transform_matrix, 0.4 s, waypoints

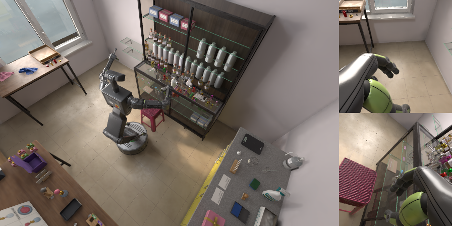R 509 -273 116, 4 -2 -100, 32 95 0, 36, tips 15 22 124, 24 72 125, 6 72 125, -10 40 66, -21 39 60. L 534 527 303, 58 3 -82, 11 -99 4, 62, tips 15 -8 124, 24 -85 125, 7 -85 125, -10 -40 66, -21 -39 59. Base. Camera -645 -997 1688, 49 26 -83, 52 -85 4
right matrix: -0.947 0.318 0.037 0.509 0.317 0.948 -0.017 -0.273 -0.040 -0.004 -0.999 0.116; gripper: 0.036; thumb: 0.015 0.022 0.124; index: 0.024 0.072 0.125; middle: 0.006 0.072 0.125; ring: -0.010 0.040 0.066; little: -0.021 0.039 0.060
left matrix: 0.808 0.112 0.578 0.534 0.117 -0.993 0.029 0.527 0.577 0.044 -0.816 0.303; gripper: 0.062; thumb: 0.015 -0.008 0.124; index: 0.024 -0.085 0.125; middle: 0.007 -0.085 0.125; ring: -0.010 -0.040 0.066; little: -0.021 -0.039 0.059
base: 0.000 0.000 0.000

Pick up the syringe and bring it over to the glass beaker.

right matrix: -0.947 0.318 0.037 0.509 0.318 0.948 -0.016 -0.273 -0.040 -0.003 -0.999 0.116; thumb: 0.015 0.021 0.124; index: 0.024 0.073 0.125
left matrix: 0.809 0.112 0.577 0.534 0.117 -0.993 0.030 0.527 0.576 0.043 -0.816 0.303
base: 0.012 0.118 0.011
